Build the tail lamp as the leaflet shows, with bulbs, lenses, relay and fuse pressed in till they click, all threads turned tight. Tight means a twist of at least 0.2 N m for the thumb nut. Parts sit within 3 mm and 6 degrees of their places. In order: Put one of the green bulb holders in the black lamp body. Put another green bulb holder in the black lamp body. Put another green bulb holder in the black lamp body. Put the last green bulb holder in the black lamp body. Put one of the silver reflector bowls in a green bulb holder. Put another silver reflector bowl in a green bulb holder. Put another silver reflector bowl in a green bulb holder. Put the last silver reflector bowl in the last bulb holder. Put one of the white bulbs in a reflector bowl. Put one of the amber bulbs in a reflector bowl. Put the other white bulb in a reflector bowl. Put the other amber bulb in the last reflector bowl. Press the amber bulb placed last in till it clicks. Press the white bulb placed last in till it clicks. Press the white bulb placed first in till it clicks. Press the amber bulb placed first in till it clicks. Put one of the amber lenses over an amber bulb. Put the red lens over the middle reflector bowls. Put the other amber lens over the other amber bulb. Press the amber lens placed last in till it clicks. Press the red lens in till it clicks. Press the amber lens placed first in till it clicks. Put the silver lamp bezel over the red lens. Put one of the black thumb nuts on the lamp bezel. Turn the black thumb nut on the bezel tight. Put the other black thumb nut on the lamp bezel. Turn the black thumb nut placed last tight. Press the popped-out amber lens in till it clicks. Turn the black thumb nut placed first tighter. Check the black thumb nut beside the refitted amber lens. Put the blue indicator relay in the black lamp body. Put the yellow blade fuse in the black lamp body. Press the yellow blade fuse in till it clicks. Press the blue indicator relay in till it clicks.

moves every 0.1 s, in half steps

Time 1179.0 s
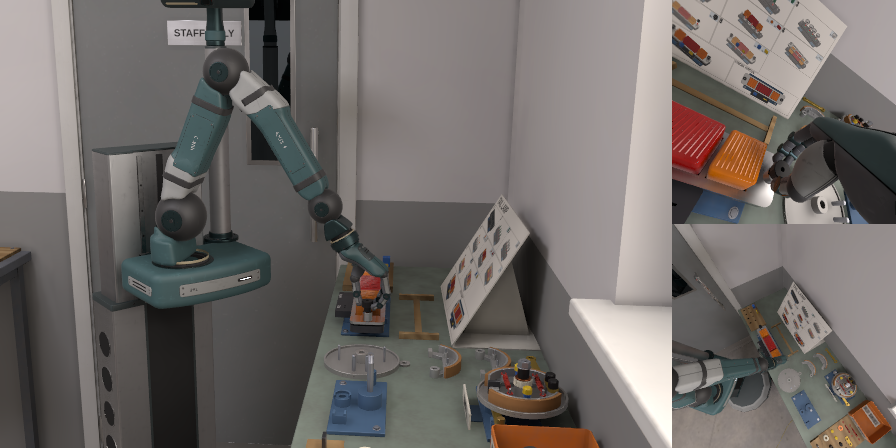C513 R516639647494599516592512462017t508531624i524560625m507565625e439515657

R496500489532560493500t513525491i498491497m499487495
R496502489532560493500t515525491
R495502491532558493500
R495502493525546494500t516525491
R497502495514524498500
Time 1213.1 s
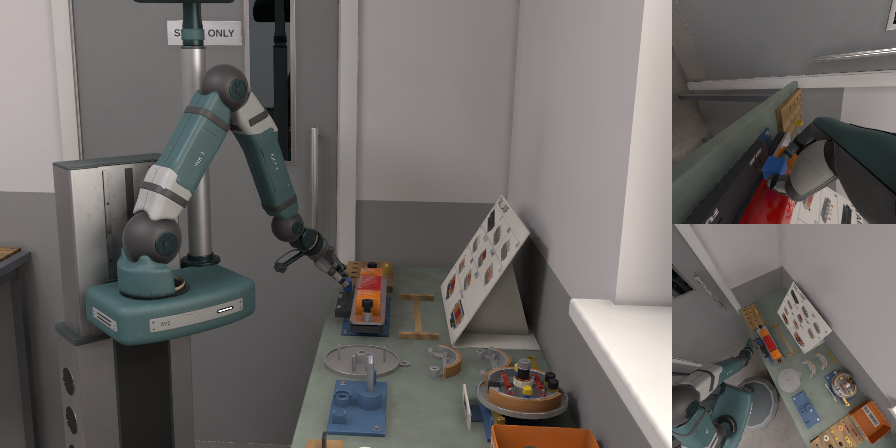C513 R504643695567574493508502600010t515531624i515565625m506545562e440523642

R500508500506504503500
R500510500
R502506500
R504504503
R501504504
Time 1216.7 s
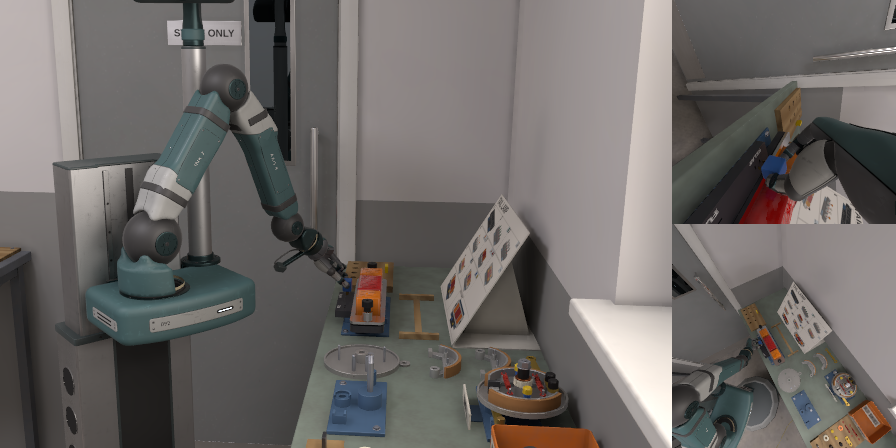C513 R504643695568573493507503600010t517530624i515565625m506545562e440523642

R498506500496496497500
R498510500
hold
hold
hold
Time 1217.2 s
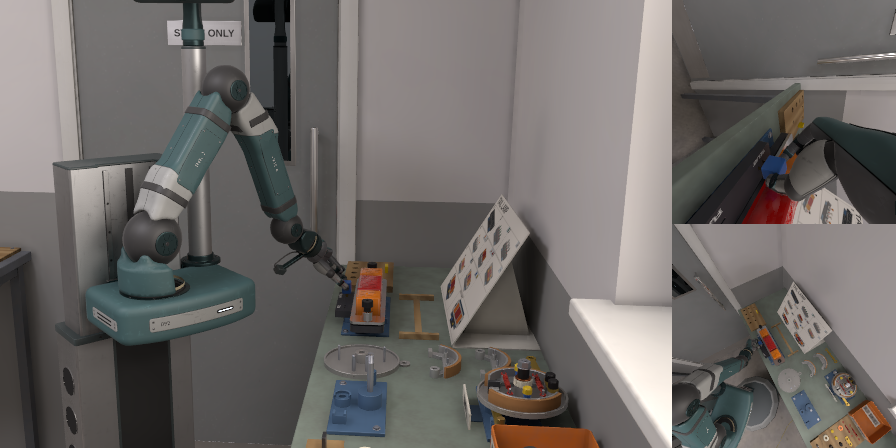C513 R504644695569572493506505600010t517530624i515565625m506545562e440523643

hold
R502500500
hold
R502500500t501523492
hold
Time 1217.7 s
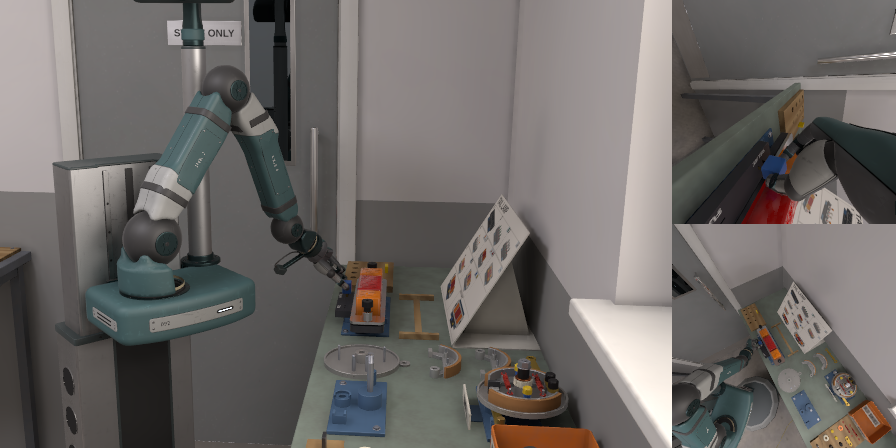C513 R504644695569572493506505600010t517530624i515565625m506545562e441523643

R500502500
R500504500
R500504500
R500506500
R500506500
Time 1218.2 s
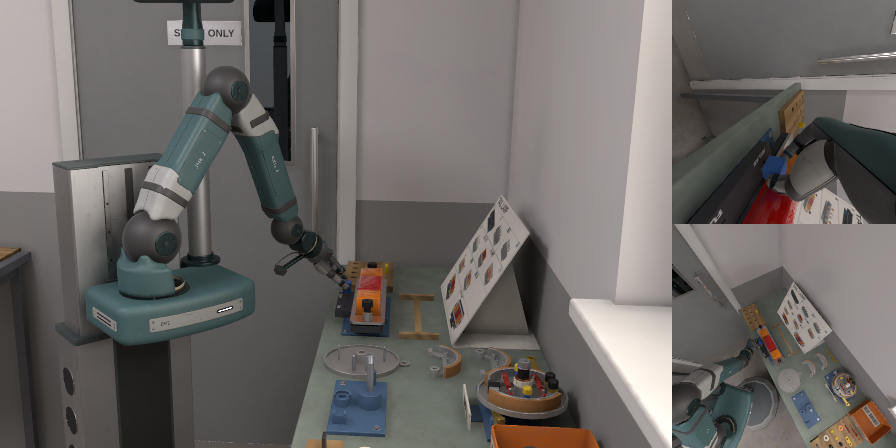C513 R504645695569572493506504600010t515530624i515565625m506545562e441524643

R500506500
R500506500
hold
hold
R500510500t505531487i506470487
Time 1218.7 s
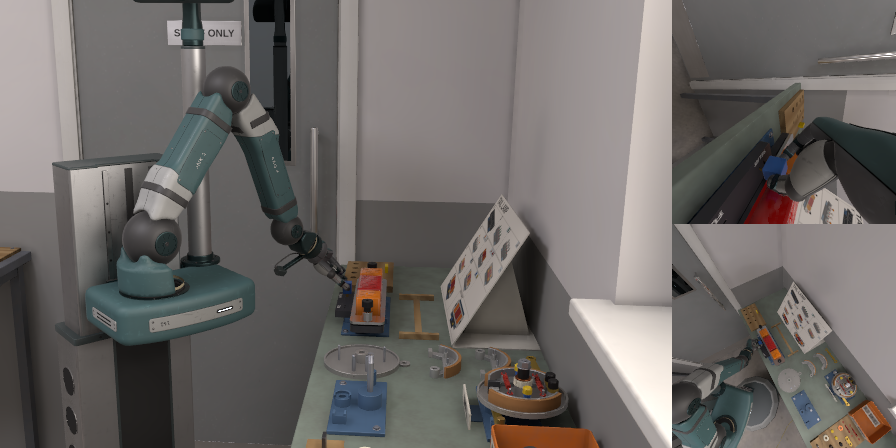C513 R504645695569572493506504600010t515531624i515565625m506545562e441524643

R500514500t505533485i506468485
R500516500
R500518498
R500516498
hold
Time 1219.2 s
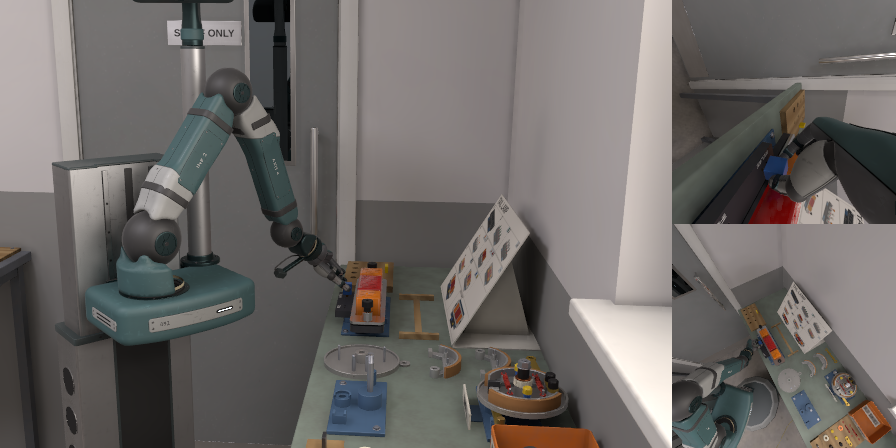C513 R504646695569572493506504600009t513532623i515566625m506545562e442525644

R500510498
R500506498
hold
Rt508532486i506467485
hold
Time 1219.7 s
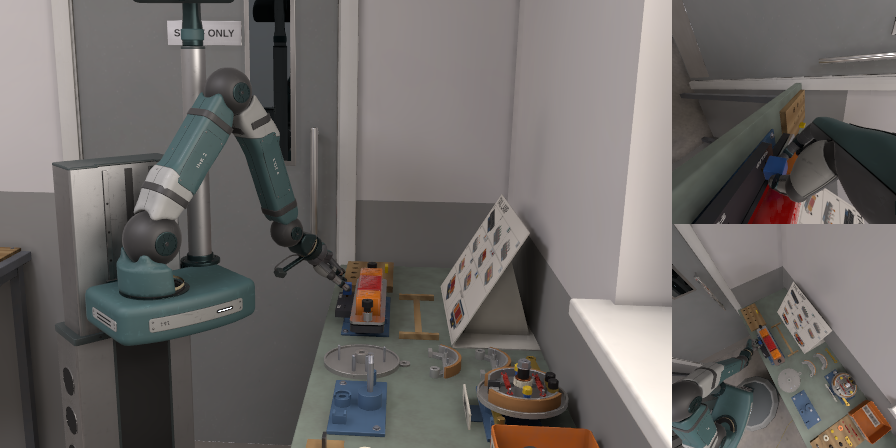C513 R504646695569572493506504600009t513532624i515565625m506545562e442525644

hold
Rt504517494i503482494
Rt499500500i501500500
Rt499498500i500502500
Rt500496500i500504500
